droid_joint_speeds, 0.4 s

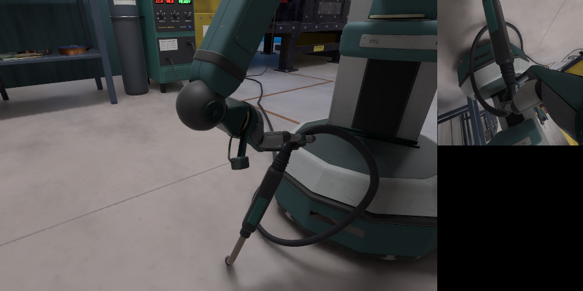R joints 20 73 74 95 60, 403 -85 391, -62 78 -10, -56 -53 -64, 20, tips 15 25 126, 20 42 116, 4 78 126. Torso joints 228. Base. Camera 862 46 610, -72 -53 -45, -59 81 -2

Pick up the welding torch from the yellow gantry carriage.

[0.14, 0.11, -0.22, 0.21, 0.04, 0.94, 0.000, 0.000, 0.000, 0.001, 0.001, 0.001, 0.000, 0.000, 0.000, -0.001, 0.000, 0.000, 0.000]
